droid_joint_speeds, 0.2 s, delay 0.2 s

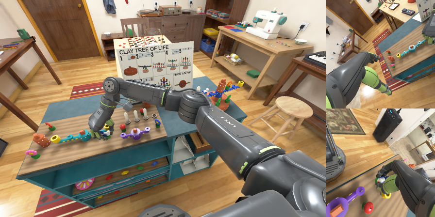R joints 76 1 -77 59 104 -76 -66, 469 114 60, 1 0 -100, -48 88 0, 14, tips 15 32 124, 24 59 126, 6 63 125, -10 41 58, -21 41 52. L joints 114 93 -83 123 87 -84 29, 377 399 264, 1 0 -100, -100 0 -1, 96, tips 15 12 123, 21 -106 124, 4 -106 125, -13 -107 122, -28 -104 102. Torso joints 344. Base. Camera 100 -21 535, 67 -21 -71, -30 -95 0

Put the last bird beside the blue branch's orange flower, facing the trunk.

[0.11, 0.84, 0.04, 0.85, -0.16, 0.28, 0.99, 1.00, 0.000, 0.000, 0.000, 0.000, 0.000, 0.000, 0.000, 0.000, 0.000, 0.000, 0.000, 0.000, 0.000, 0.000, 0.000, -0.01, 0.02, -0.01, -0.01, 0.00, 0.02, -0.02, 0.00, 0.000, 0.000, 0.000, 0.000, 0.000, 0.000, 0.000, 0.000, 0.000, 0.000, 0.000, 0.000, 0.000, 0.000, 0.000, 0.003, 0.000, 0.000, 0.00]
